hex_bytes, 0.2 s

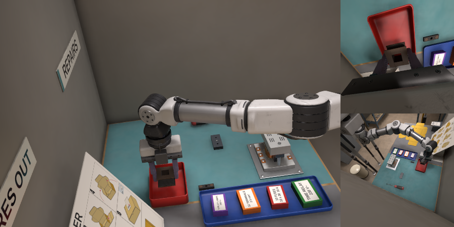R -104 712 806, 0 100 1, 100 0 5, 50. Base. Camera 785, -7 53 84, 99 13 0

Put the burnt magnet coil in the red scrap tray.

7ED80585780080080097C800800800
